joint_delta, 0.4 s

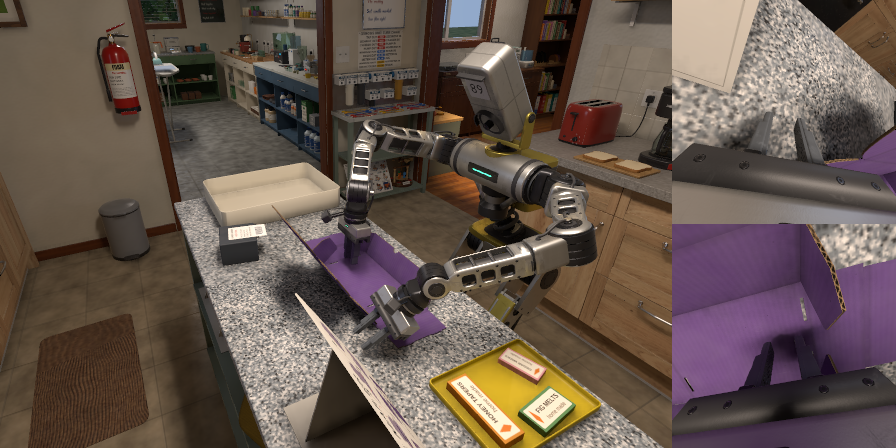R joints 106 15 -116 77 -74 70 58, 528 -66 873, 10 0 -99, -2 -100 0, 30. L joints 96 42 -113 72 -81 30 35, 666 235 871, 62 -31 -72, -2 -93 38, 30. Torso joints 332. Base. Camera 1037 826 1529, -41 -78 -47, -89 46 -1

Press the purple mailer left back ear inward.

R477495489501483478514500 L491447493475480491541500
